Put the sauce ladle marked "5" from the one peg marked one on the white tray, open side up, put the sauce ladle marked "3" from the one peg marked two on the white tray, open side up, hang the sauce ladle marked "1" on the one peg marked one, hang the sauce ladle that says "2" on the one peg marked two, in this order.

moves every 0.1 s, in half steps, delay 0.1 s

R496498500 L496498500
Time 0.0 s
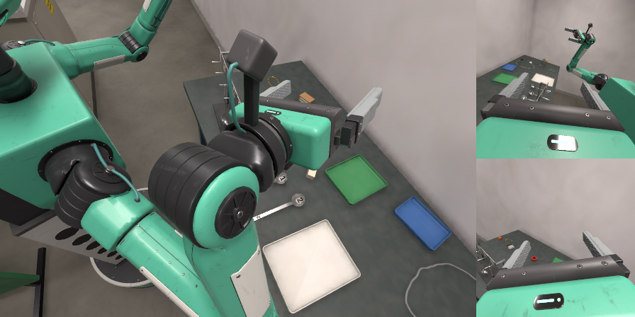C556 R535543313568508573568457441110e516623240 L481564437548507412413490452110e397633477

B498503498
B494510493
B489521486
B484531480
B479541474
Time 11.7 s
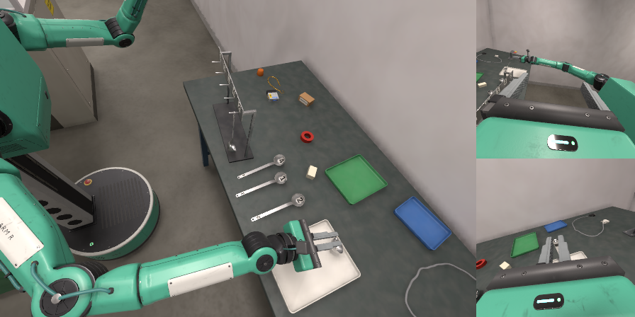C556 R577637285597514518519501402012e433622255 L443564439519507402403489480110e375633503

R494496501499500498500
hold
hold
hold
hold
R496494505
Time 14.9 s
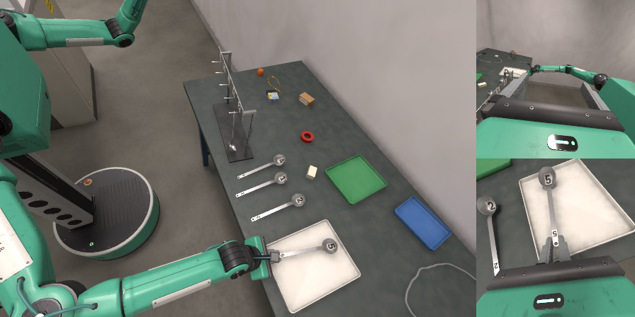C556 R549687281572568514519500402013e422628246 L443564439519507402403489480110e375633503

hold
hold
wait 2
R497478502
R497456502
R493436504
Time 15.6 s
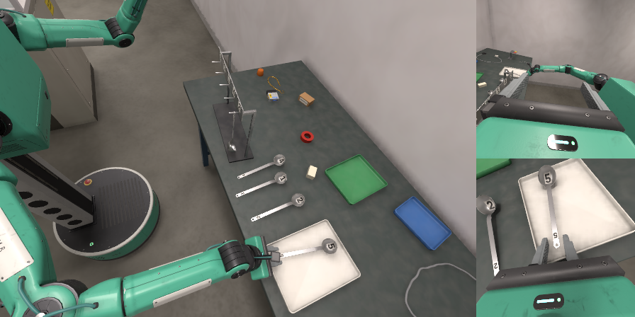C556 R549686281572568514519500402030e422628246 L443564439519507402403489480110e375633503

R489426513
R476430535
R461438557501500497500
R451448575501498497500
R447454584
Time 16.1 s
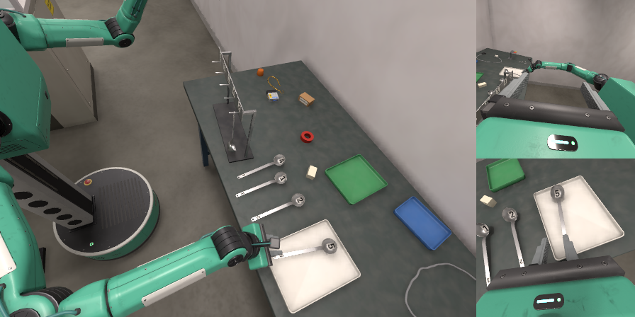C556 R545669288572568514519500402030e420622242 L443564439519507402403489480110e375633503

R444456587502498499500
R444456587501496497500e503492501
R443458586
R443456586
R442458588502498499500
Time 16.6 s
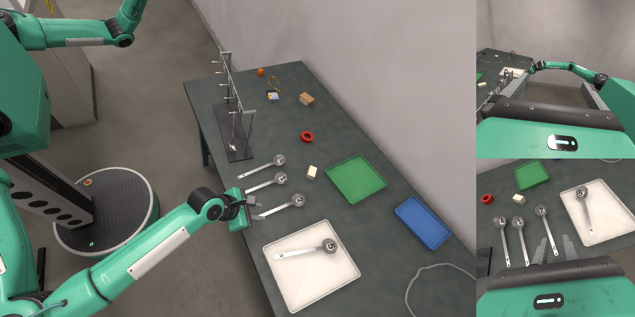C556 R530658310573566515521500402030e419619241 L443564439519507402403489480110e375633503

R444458587
R443458586501498497500
R444456587501496497500
R444456587e538510538
R443458586500498500500
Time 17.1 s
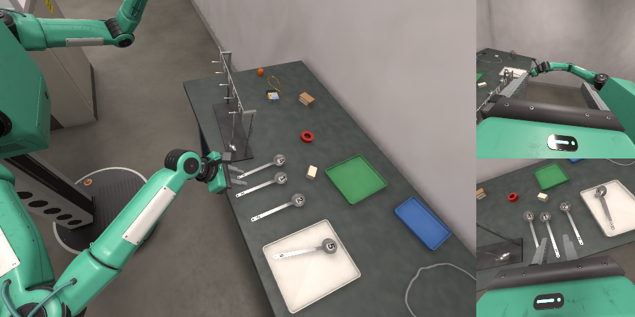C556 R515647334574565518523500403030e424622246 L443564439519507402403489480110e375633503

R441458587499498498500
R442456588501498497500
R444456587
R443458586500498500500
R445458585500496500500
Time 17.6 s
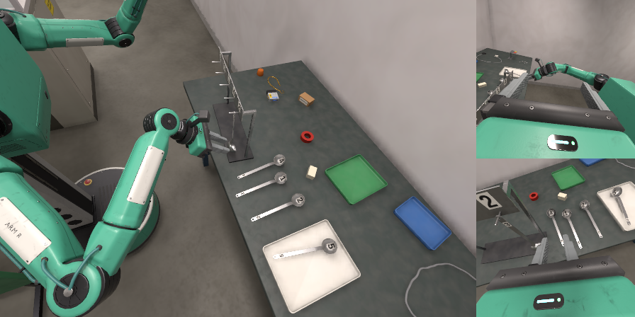C556 R499634359575564519524500403030e438626264 L443564439519507402403489480110e375633503

R450458582501496497500
R471464565e538492566
R497472548e528490553
R519478526
R528484512
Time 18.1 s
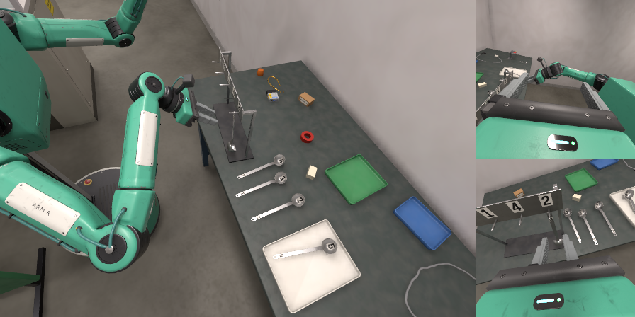C556 R492626375575563520526500403030e446625278 L443564440519507402403489480110e375633503

R518490503
hold
hold
hold
hold
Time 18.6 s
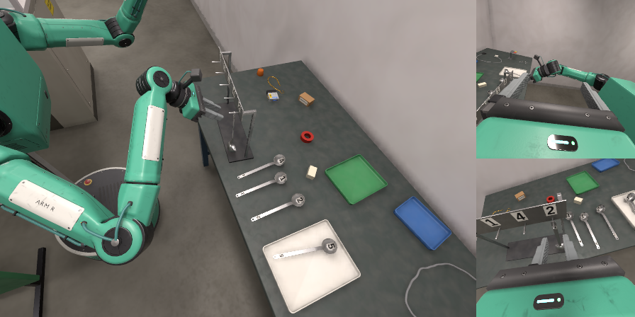C556 R496624377575563520526500403030e448625280 L443564439519507402403489480110e375633503

hold
R499500498
hold
R499500498
hold
R497498499
hold
R506500503500500500497
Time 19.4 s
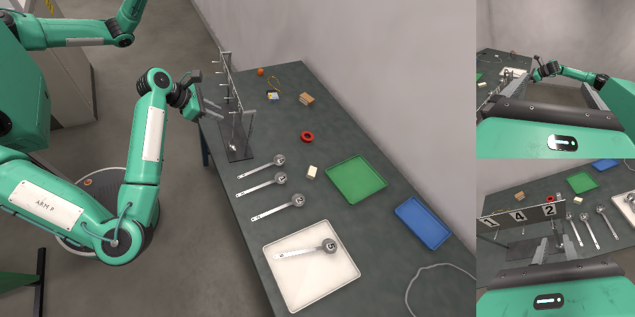C556 R496624377575563520526500403030e448625280 L443564439519507402403489480110e375633503

R521506509
R534510511
R539508512
R539504512
R534500511
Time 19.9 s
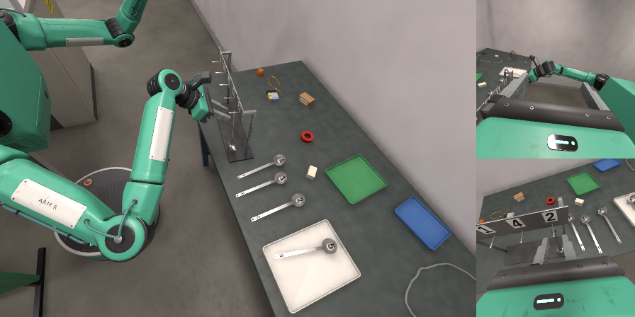C556 R503626379575563520526500403027e448626282 L443564440519507402403489480110e375633503

R520498507
hold
R500498500
R499498498500500500473
hold
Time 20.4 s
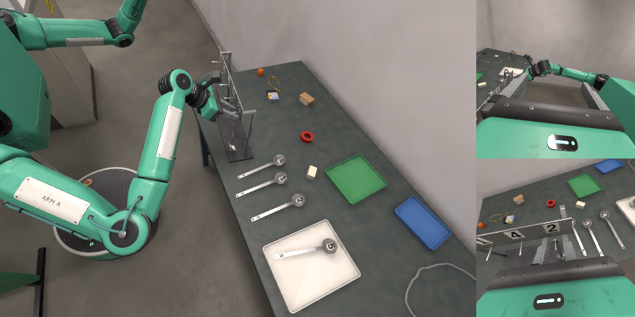C556 R508627381575563520526500403027e449626285 L443564439519507402403489480110e375633503

hold
hold
hold
hold
R481494495
R463490491
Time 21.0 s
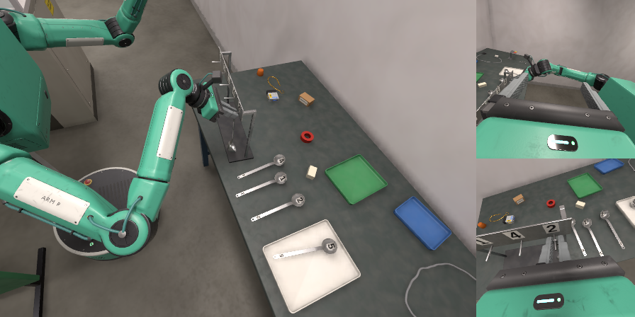C556 R508627381575563520526500403012e449626285 L443564440519507402403489480110e375633503

R449488488
R446488482
R462490471
R488492459
R520496438501500497500
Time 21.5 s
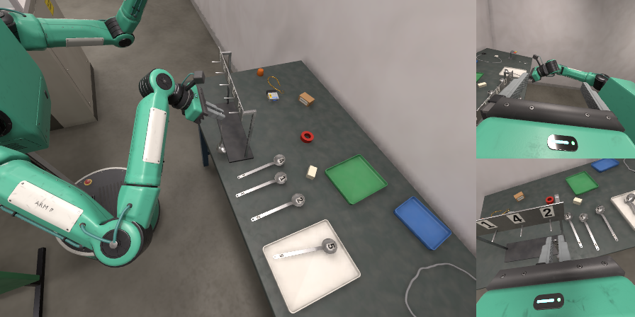C556 R498624375575563520526500403012e447625279 L443564440519507402403489480110e375633503

R544498420501502497500
R556496408501502497500e463482427
R558496404501502497500
R558494404500502496500
R557494407500502496500
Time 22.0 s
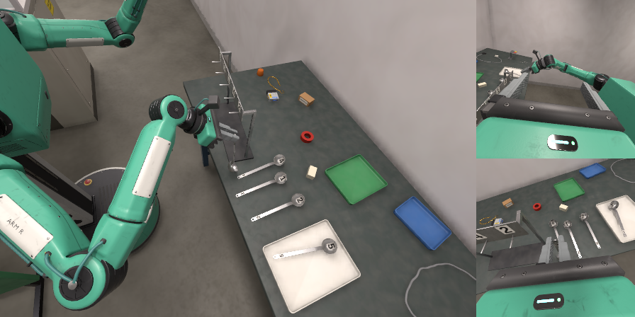C556 R511624353577561520525500403012e438622262 L443564439519507402403489480110e375633503

R557494407501504497500
R557496407501504497500
R557494407500502496500
R557494407500502496500
R556494405e480484477
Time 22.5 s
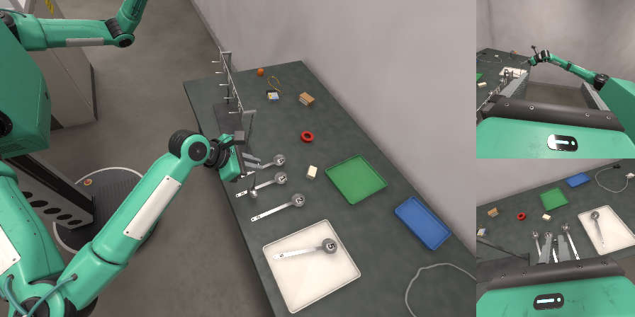C556 R527624327579559518523500403012e428619249 L443564439519507402403489480110e375633503

R556494405501502497500e482486480
R557494407501502495500e489492488
R559498411500504493500e495500496
R564498415500502488500e500502500
R568500417503502485500
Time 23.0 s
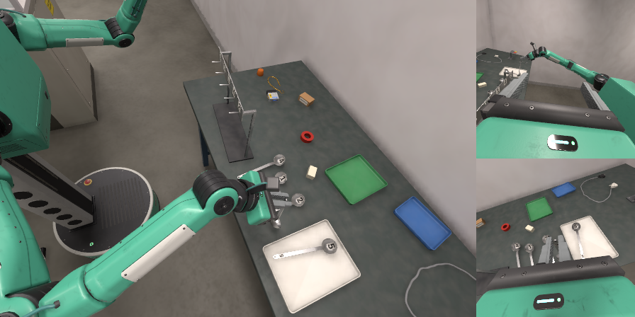C556 R546624300582554517521500402012e423616244 L443564439519507402403489480110e375633503

R571504422504502479500
R575506425505502476500
R580510431505502472500
R583510436506502466500
R577512445507502468500
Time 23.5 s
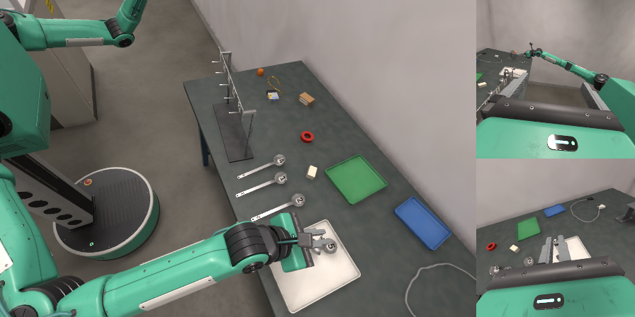C556 R566626282591537519520500402012e425619246 L443564439519507402403489480110e375633503

R568510450505502472500
R557514458504502475500
R546524471502502480500
R531536487501502490500
R517540502
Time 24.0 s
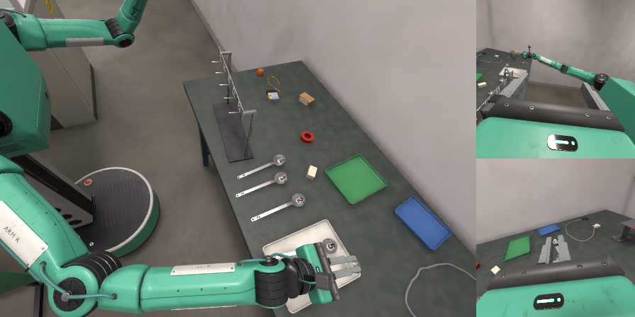C556 R582631270597515519519500402012e434627259 L443564439519507402403489480110e375633503

R507526508501500497500
R500508507
hold
R495494503500500500500
hold
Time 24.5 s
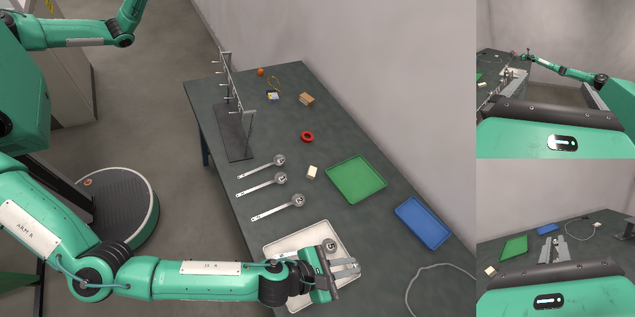C556 R585637270597514519519500402012e437631265 L443564439519507402403489480110e375633503

hold
R492508502500500500506
R488520503
R482524501
R478520499
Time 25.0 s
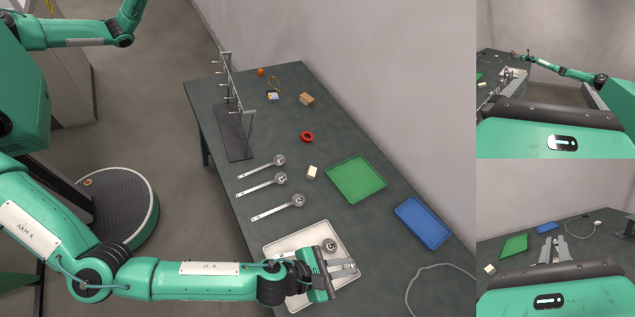C556 R584640270597514519519500402012e437633264 L443564439519507402403489480110e375633503

R473514497
R469514499
R461516497499500505500
R453524495496500514500
R439538491495500524500
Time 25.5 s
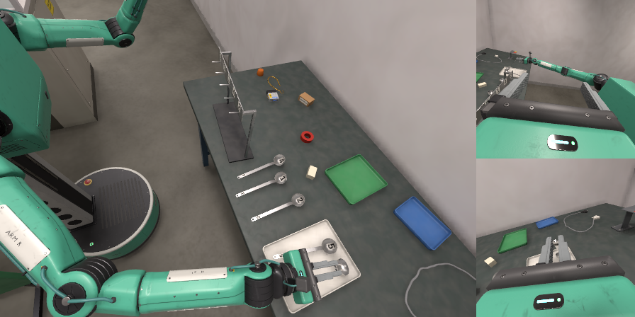C556 R576646269597517518518500402012e430634256 L443564439519507402403489480110e375633503

R432552490495498528500
R435568491496500533500
R441578494495500535500
R454584496493500536500
R463586496492500534500
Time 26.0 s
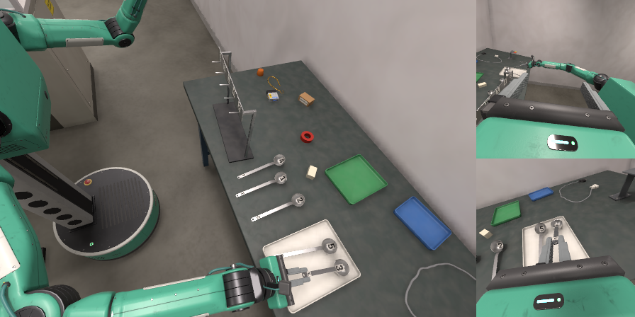C556 R560666266587546516518500402012e420624243 L443564439519507402403489480110e375633503

R475582501495500531500
R484574500495500528500
R490562499495500524500
R494548501497500518500
R496528500497500511500
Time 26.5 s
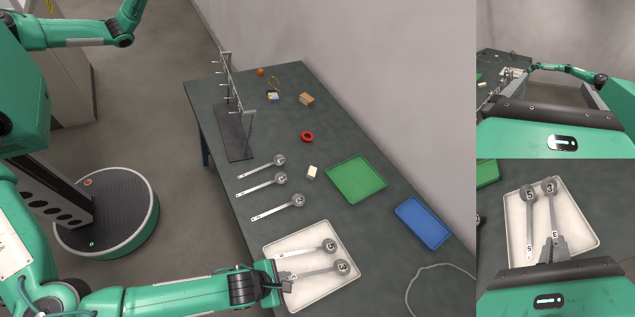C556 R556684265575565514519500402012e423627247 L443564439519507402403489480110e375633503

R497512502499500505518
hold
hold
hold
hold
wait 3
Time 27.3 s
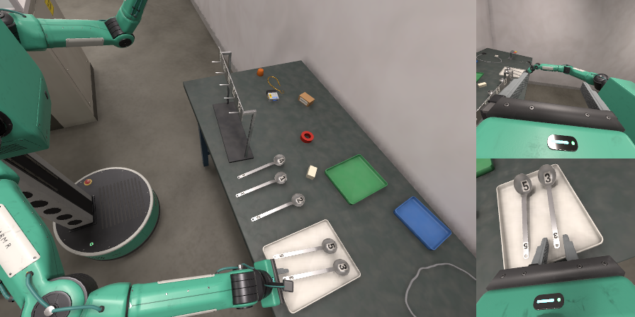C556 R556687265572568514519500402030e425629249 L443564439519507402403489480110e375633503

R497494502
hold
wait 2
R498478501
R497456502
R494438506e499474491
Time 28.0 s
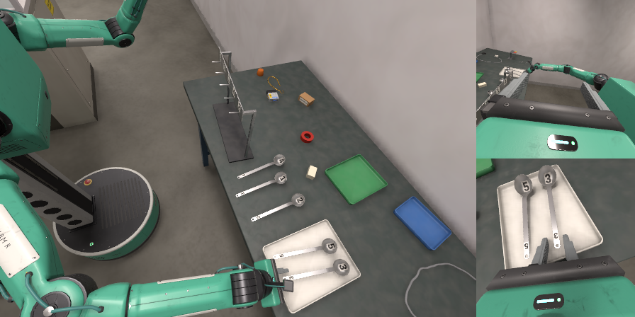C556 R556686265572568514519500402030e425628249 L443564439519507402403489480110e375633503

R489432513500500500503e497470488
R477446541500496500500
R462468566500494500503
R452486585501492497500
R448494594501490497500
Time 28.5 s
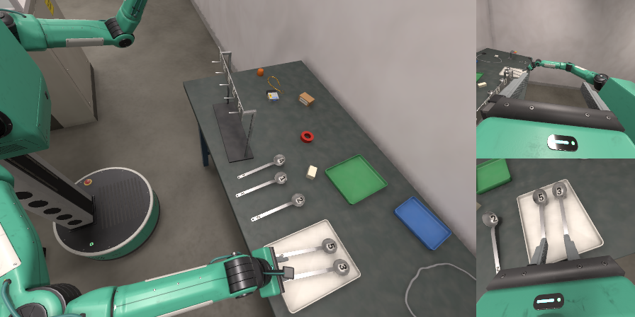C556 R552673273572568515521500402034e422621244 L443564439519507402403489480110e375633503

R446500598501490497500
R446500598501490497505
R446500598502490499500
R446500598502492499500
R446500598502492499500
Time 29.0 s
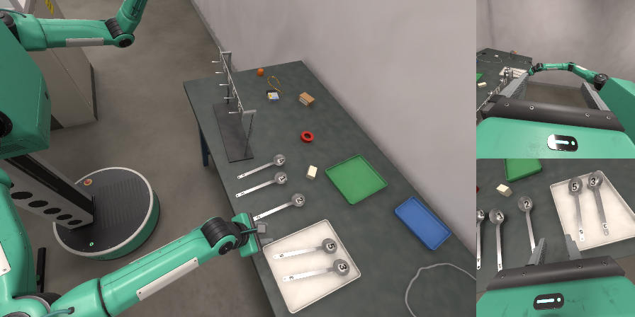C556 R538673299572566522529500404039e418620241 L443564439519507402403489480110e375633503

R446500598499490498504
R446500598499490498500e513516515
R447502597502490499500e518516520
R454506589502492499500e520520523
R466516573501494497500
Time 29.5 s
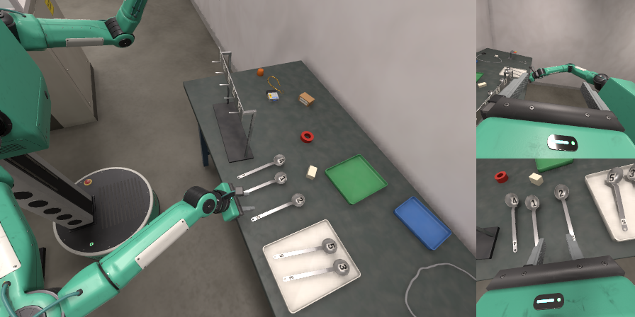C556 R524673325571565528537500407043e420624243 L443564439519507402403489480110e375633503

R487532549
R504544530500498500503
R512542516
R511534507
R505518504
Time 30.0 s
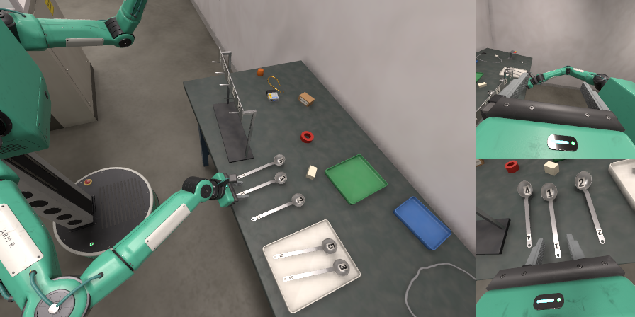C556 R521682337570564530539500408046e424631249 L443564439519507402403489480110e375633503

hold
hold
hold
R498498501500500500488
R501502502500498500500
R503504505
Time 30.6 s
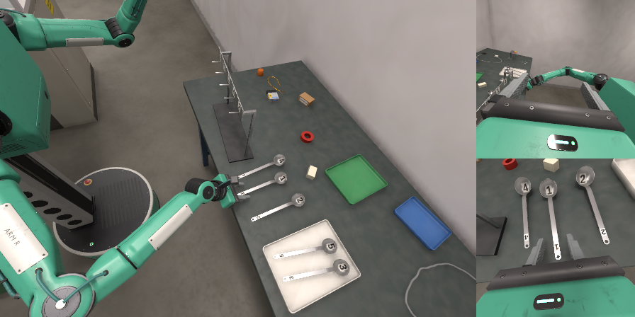C556 R522685338570564530540500408034e425633250 L443564439519507402403489480110e375633503

R504506507
R503506505500500500494
R499506503
R498506501
R498508501
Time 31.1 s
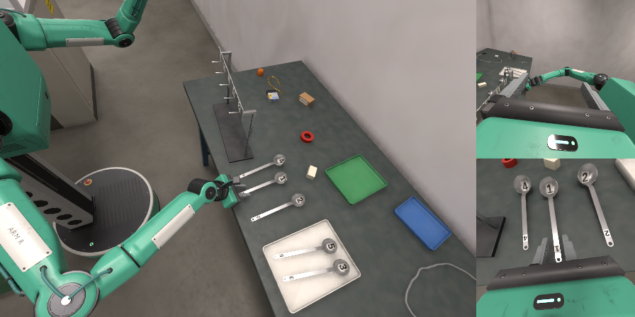C556 R523688339570565531540500408028e425634252 L443564439519507402403489480110e375633503

R498508501
R498508501
R498498501
hold
hold
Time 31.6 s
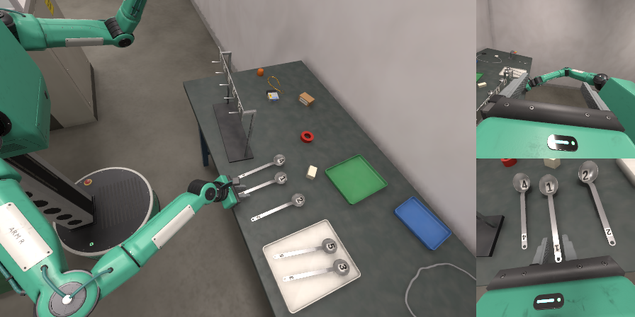C556 R524689339570564531540500408028e425635252 L443564439519507402403489480110e375633503

hold
hold
hold
R497498499500500500472
hold
hold
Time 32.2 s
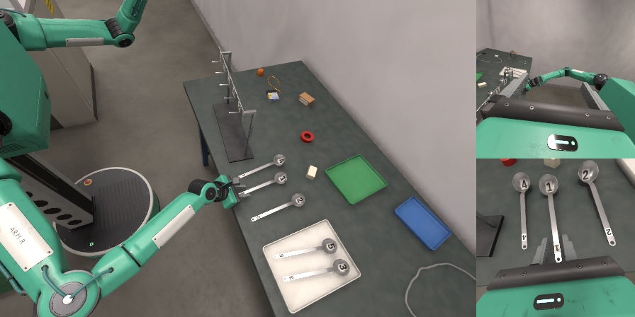C556 R524689339570565531540500408023e425635252 L443564439519507402403489480110e375633503

hold
hold
hold
R480490498
R458480492
R440468484
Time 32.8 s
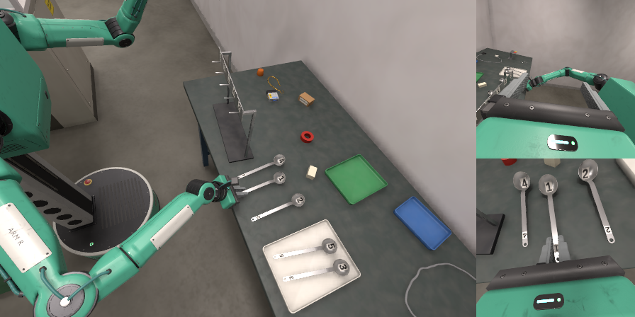C556 R520687337570565530540500408011e423633249 L443564439519507402403489480110e375633503

R425464481
R411460477
R404454477499498498500
R403452480496496498500
R408450488491490496500
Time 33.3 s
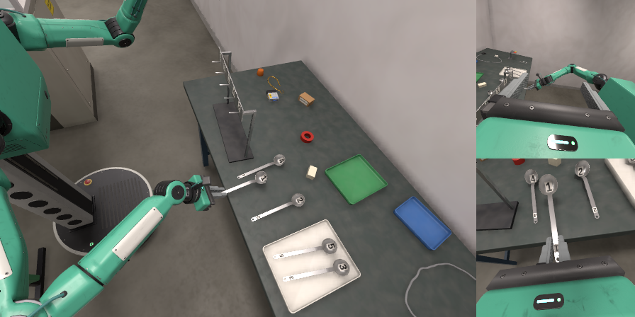C556 R499678332570564531541499409011e414624239 L443564439519507402403489480110e375633503

R427446510473476490500
R443440530456462484500
R453436543446456482500
R458434547444452479500
R460436551443450477500e538514529
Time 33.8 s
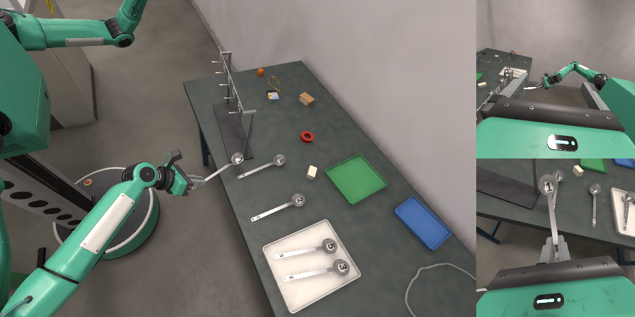C556 R482663337569566529563465430011e410616234 L443564439519507402403489480110e375633503

R464440553443452477500e549514537
R469444559442450480500
R474448563442450480500
R479452568444450479500
R484456572445450481500
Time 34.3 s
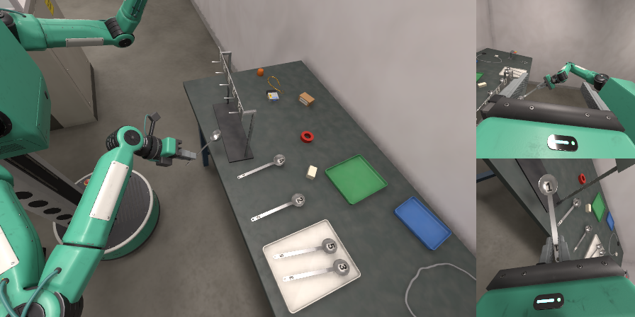C556 R474648352569567526571430493011e423620245 L443564439519507402403489480110e375633503

R491462577444448483500
R496464581444448483500
R498468584445448481500
R500470585446448482500
R501470587444448483500e556462594
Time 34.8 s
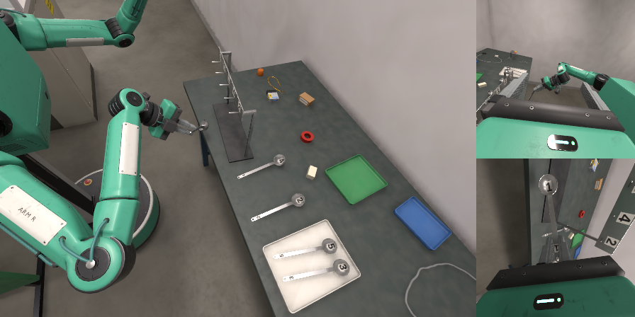C556 R473639373569569523546434560011e442620267 L443564439519507402403489480110e375633503

R501470587444448483500
R500470585446448482500
R500470585447448484500
R503472581447450484500
R504474576452452484500
